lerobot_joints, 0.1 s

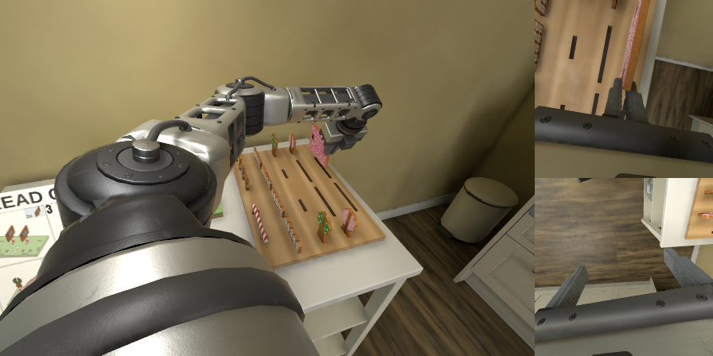R joints 115 5 -89 81 114 -97 77, 401 46 347, 0 0 -100, 0 100 0, 110. L joints 74 59 -79 67 56 -84 -90, 516 547 131, 8 46 -88, 99 -17 0, 7. Torso joints 405. Base. Head 64 39. Camera 78 77 519, 34 70 -63, 90 -44 0
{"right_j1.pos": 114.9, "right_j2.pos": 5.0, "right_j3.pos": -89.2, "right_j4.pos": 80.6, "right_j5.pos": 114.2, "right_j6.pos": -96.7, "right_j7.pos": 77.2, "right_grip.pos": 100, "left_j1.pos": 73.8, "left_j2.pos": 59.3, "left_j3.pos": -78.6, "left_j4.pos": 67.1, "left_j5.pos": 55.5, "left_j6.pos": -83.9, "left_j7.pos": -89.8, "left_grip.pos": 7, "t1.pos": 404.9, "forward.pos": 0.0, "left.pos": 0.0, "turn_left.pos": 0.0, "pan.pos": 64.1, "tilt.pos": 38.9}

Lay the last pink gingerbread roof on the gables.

{"right_j1.pos": 114.9, "right_j2.pos": 5.1, "right_j3.pos": -89.2, "right_j4.pos": 80.7, "right_j5.pos": 114.1, "right_j6.pos": -96.7, "right_j7.pos": 77.2, "right_grip.pos": 100, "left_j1.pos": 74.2, "left_j2.pos": 66.7, "left_j3.pos": -78.0, "left_j4.pos": 76.4, "left_j5.pos": 56.7, "left_j6.pos": -89.6, "left_j7.pos": -90.6, "left_grip.pos": 0, "t1.pos": 404.9, "forward.pos": -0.1, "left.pos": 0.0, "turn_left.pos": 0.0, "pan.pos": 64.0, "tilt.pos": 38.9}
